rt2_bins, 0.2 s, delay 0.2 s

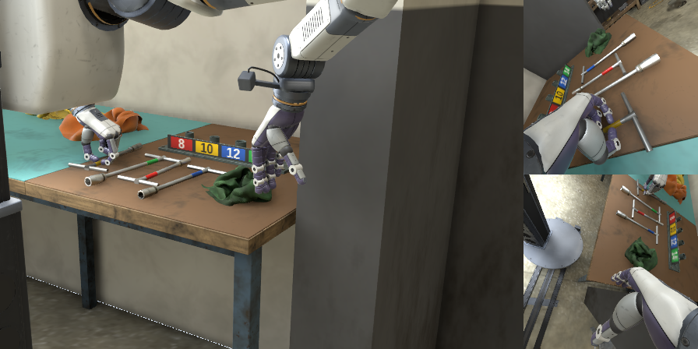R 286 -328 102, -13 -37 -92, 35 85 -39, 96, tips 15 -12 123, 21 106 124, 4 106 125, -13 107 122, -28 104 102. L 444 245 -1, 0 1 -100, -19 98 1, 2, tips 19 -33 106, 21 -56 108, 6 -45 62, -10 -43 56, -22 -42 51. Camera -650 -815 439, 83 47 -29, 50 -87 3

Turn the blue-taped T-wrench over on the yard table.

0 128 128 128 128 128 128 0 128 128 128 128 128 128 128 128 128 128 128 128 128 128 128 131 111 145 128 128 125 199 128 127 129 128 129 128 128 128 131 128 129 131 128 129 130
